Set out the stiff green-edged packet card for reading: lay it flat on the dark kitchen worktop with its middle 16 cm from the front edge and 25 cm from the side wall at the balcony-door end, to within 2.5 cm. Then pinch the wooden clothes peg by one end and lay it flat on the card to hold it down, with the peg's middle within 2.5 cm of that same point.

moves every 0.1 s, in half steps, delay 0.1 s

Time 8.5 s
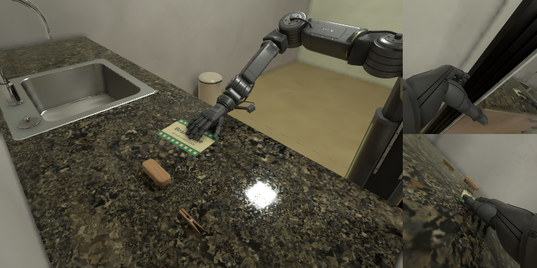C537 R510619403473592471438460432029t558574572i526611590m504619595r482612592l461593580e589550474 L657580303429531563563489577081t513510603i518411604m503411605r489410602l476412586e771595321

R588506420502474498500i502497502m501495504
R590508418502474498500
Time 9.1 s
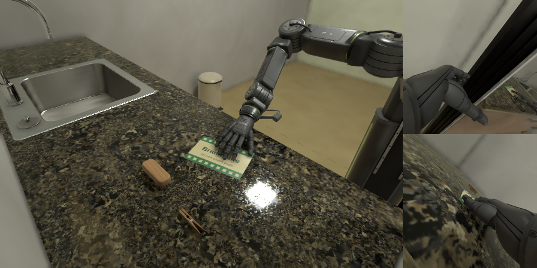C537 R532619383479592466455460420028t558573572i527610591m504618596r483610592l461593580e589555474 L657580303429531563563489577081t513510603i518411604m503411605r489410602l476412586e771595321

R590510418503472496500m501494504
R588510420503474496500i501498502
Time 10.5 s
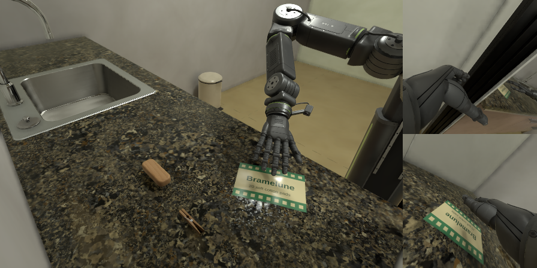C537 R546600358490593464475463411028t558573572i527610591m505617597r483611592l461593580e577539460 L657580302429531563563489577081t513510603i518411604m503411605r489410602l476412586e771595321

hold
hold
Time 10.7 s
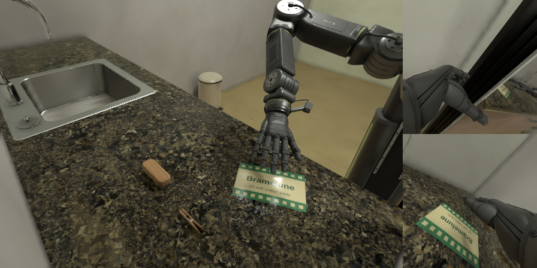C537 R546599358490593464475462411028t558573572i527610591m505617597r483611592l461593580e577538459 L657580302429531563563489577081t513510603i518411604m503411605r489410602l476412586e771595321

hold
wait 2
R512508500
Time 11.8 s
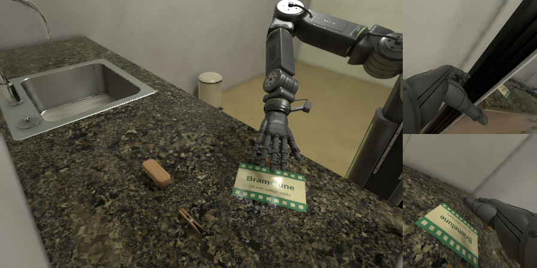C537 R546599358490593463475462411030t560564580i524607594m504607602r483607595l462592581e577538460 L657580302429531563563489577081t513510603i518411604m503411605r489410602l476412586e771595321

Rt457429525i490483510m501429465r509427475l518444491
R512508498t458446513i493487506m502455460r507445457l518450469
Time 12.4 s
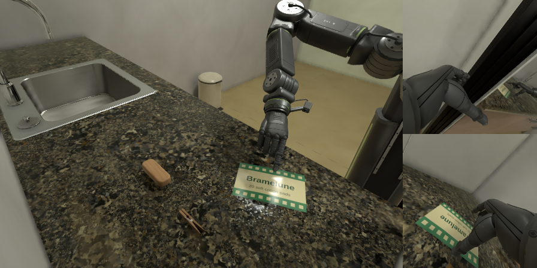C537 R546599358490593463475462411060t514490603i513589604m505536565r491533557l482533551e577538460 L657580302429531563563489577081t513510603i518411604m503411605r489410602l476412586e771595321

R492506485506506501500t499510499i499487495
R472502472512514504500t500513494i500485489
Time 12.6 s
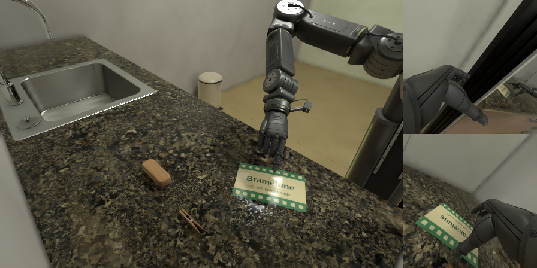C537 R545599358489593464474463411050t513495604i512580604m505536563r491533556l482533551e576538459 L657580302429531563563489577081t513510603i518411604m503411605r489410602l476412586e771595321

R446498454517524506500t500513488i500488487e459524450
R425496445521532507500t500510488i501490492e450542436
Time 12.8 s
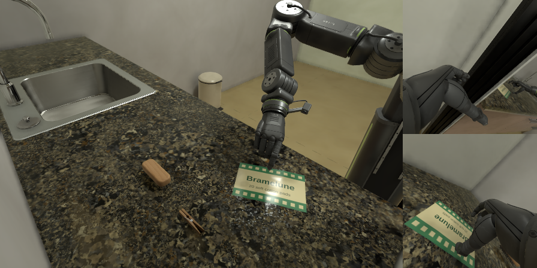C537 R540598354486594469469466411037t513504599i513571595m505536563r491533556l482533550e573539456 L657580302429531563563489577081t513510603i518411604m503411605r489410602l476412586e771595321

R412490439523536507500t500511492i501490497
R406490436525536510500t501511496i501490499
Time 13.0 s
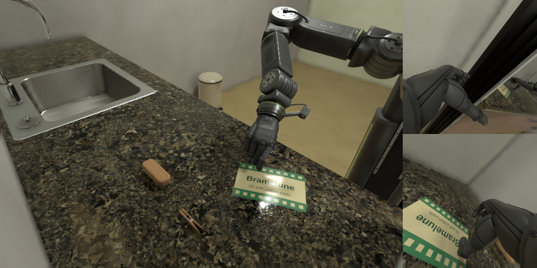C537 R531598350481596477461472413028t513510592i513565592m505536563r491533556l482533550e569544449 L657580302429531563563489577081t513510603i518411604m503411605r489410602l476412586e771595321

R406488436525536510500t501510499i501495500
R406488434527538510500t501503500i501496500
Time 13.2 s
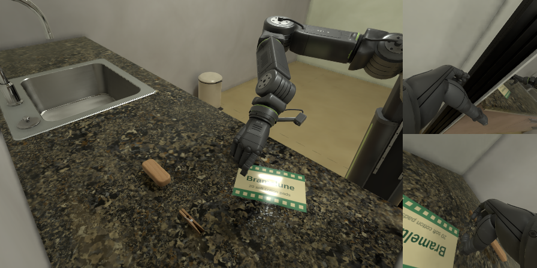C537 R522596344477596487452477415018t514517591i514560592m505536563r491533556l482533550e564549441 L657580302429531563563489577081t513510603i518411604m503411605r489410602l476412586e771595321

R406490434527538510500i500498500
R406494434527536510500t500499500
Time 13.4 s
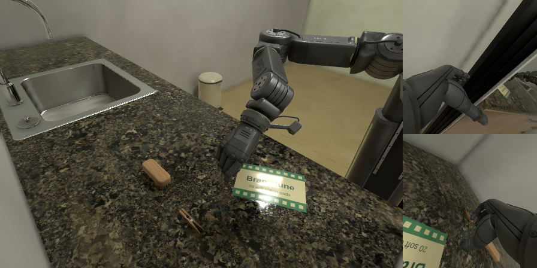C537 R513595339473596497443482420017t514518591i514558592m505536563r491533556l482533550e561556430 L657580302429531563563489577081t513510603i518411604m503411605r489410602l476412586e771595321

R408498436525536510500t500503500
R412502439525534510500t500502499i501497499m500500499r500500499e499534352
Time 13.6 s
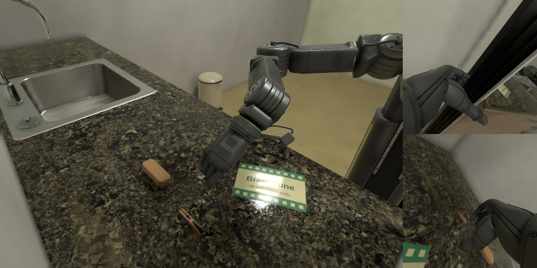C537 R504595334472596507435487425016t514518591i514558592m505536563r491533556l482533550e559562418 L657580302429531563563489577081t513510603i518411604m503411605r489410602l476412586e771595321

R427504447521530507500t500507498i501493497m500500498r500500498l501500498e507518362
R445504458517522506500t500501500i500499500m500501500r500501500l501500500e512504385
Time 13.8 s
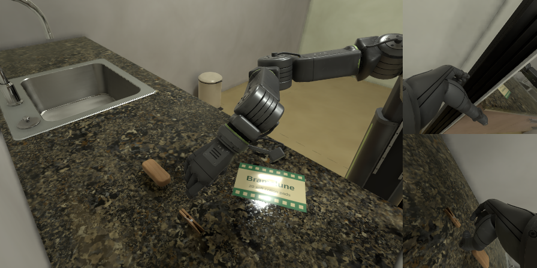C537 R495596328472594518427491432011t514522590i515554590m505536561r491533555l482533550e559563405 L657580302429531563563489577081t513510603i518411604m503411605r489410602l476412586e771595321

R471502476511514506500i499503501m500500501e511500425
Rr500500501l500500501
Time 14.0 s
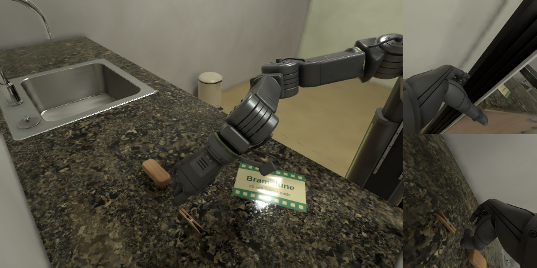C537 R492596326472593523425493435013t514521591i514557591m505537562r491534556l482533550e560563398 L657580302429531563563489577081t513510603i518411604m503411605r489410602l476412586e771595321

hold
hold
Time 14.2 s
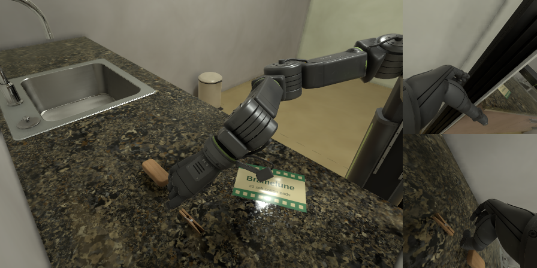C537 R492596326471593523424493435014t514521591i514558592m505536563r491534556l482533550e561563397 L657580302429531563563489577081t513510603i518411604m503411605r489410602l476412586e771595321

R506498501
R506502501
R503524505500498500500
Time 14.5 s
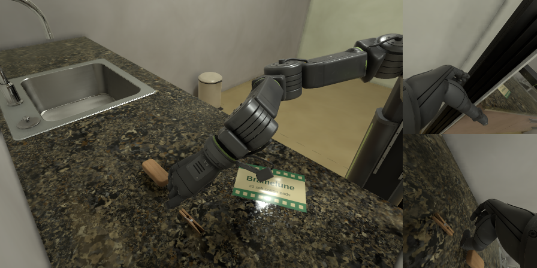C537 R492596326471593523424492435014t514521591i514558592m505536563r491534556l482533550e560563397 L657580302429531563563489577081t513510603i518411604m503411605r489410602l476412586e771595321

R499548508
R498562512500496502500
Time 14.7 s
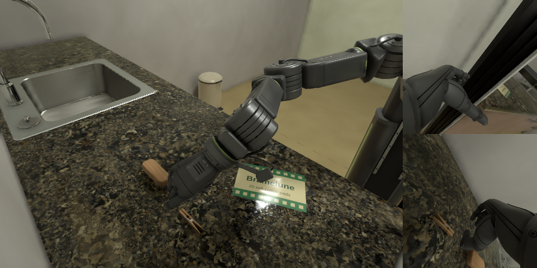C537 R492598326470593523425492435014t514521591i514558592m505536563r491534556l482533550e561564397 L657580302429531563563489577081t513510603i518411604m503411605r489410602l476412586e771595321

R499558510
R503548508
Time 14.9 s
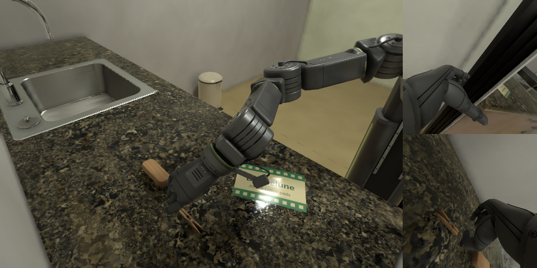C537 R491605327469592523425492434014t514521591i514558592m505536563r491534556l482533550e561566399 L657580302429531563563489577081t513510603i518411604m503411605r489410602l476412586e771595321

R503536505
R506528503
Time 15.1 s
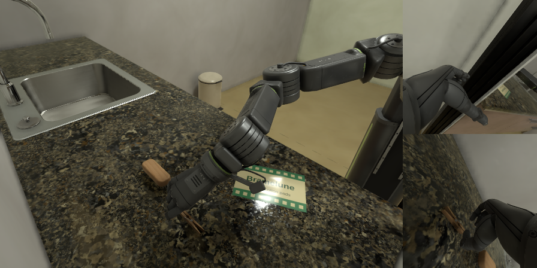C537 R491608328469592523426491434014t514521591i514558592m505536563r491534556l482533550e561567399 L657580302429531563563489577081t513510603i518411604m503411605r489410602l476412586e771595321

R506524501
R508518503
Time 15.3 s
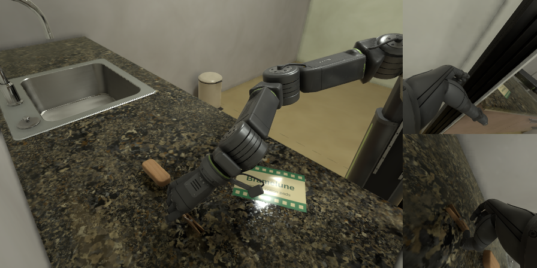C537 R490610328469592522426491434014t514521591i514558592m505536563r491534556l482533550e561568399 L657580302429531563563489577081t513510603i518411604m503411605r489410602l476412586e771595321

hold
hold
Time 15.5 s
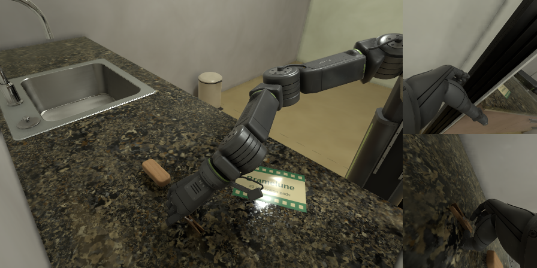C537 R491612328469592522426491434014t514521590i514558592m505536563r491534556l482533550e561568399 L657580302429531563563489577081t513510603i518411604m503411605r489410602l476412586e771595321

Rt501502500i501497500
Rt501504500i501495500
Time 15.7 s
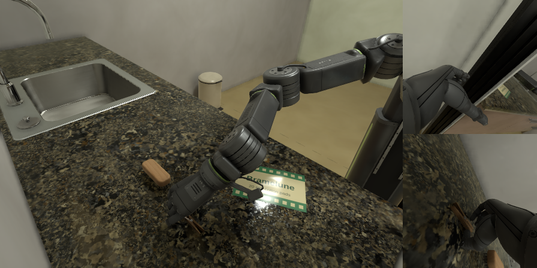C537 R491612328469592522426491434013t514521590i514558592m505536563r491534556l482533550e561568399 L657580302429531563563489577081t513510603i518411604m503411605r489410602l476412586e771595321

hold
Ri500495500
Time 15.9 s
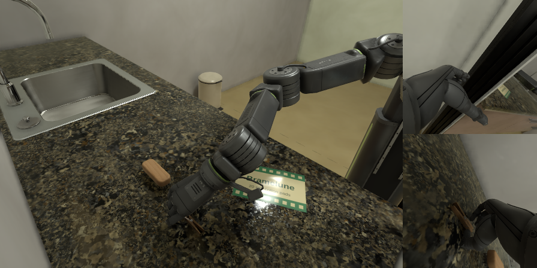C537 R491612328469592522426491434010t514523590i515555592m505536563r491534556l482533550e561568399 L657580302429531563563489577081t513510603i518411604m503411605r489410602l476412586e771595321

Rt500502500i500495500
Rt500502500i500495500
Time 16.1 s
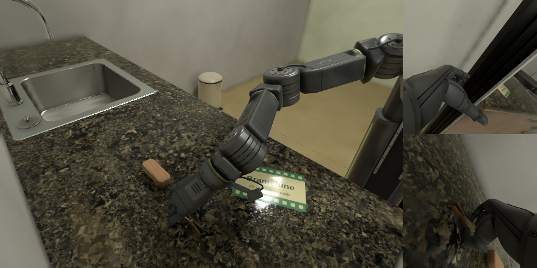C537 R491612328469592522426491434007t514525590i515552592m505536563r491534556l482533550e561568399 L657580302429531563563489577081t513510603i518411604m503411605r489410602l476412586e771595321

Rt500502500i500495500
R506500501t501503500i501495500
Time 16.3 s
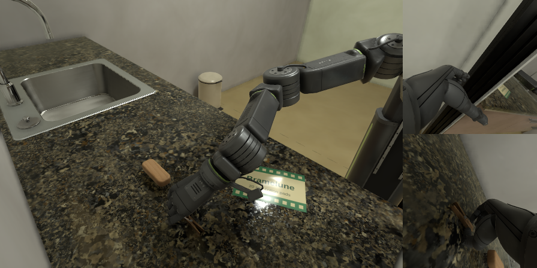C537 R491612328469592522426491434004t514526590i515549592m505536563r491534556l482533550e561568399 L657580302429531563563489577081t513510603i518411604m503411605r489410602l476412586e771595321

Rt500499500i500499499
Rt501501499i501498498m500500499r500500499l500500499
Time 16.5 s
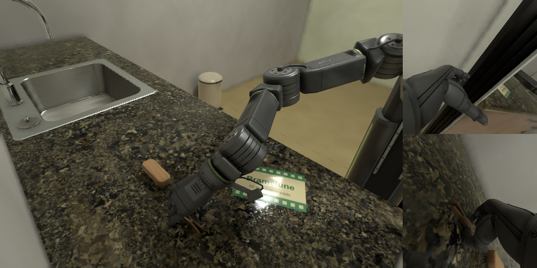C537 R490612328469592522426491434003t514526590i515548592m505536563r491534556l482533550e561568399 L657580302429531563563489577081t513510603i518411604m503411605r489410602l476412586e771595321

R508500501t501503498i501497497m500500497r500500497l500500498
R508490501t500502499i500498499
